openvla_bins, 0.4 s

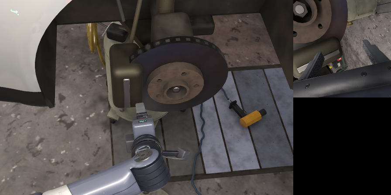R -10 67 1061, -8 -36 93, 12 92 37, 86. Camera 2355, 2 -60 -80

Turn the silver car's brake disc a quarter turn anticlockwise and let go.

172 105 127 187 123 127 199
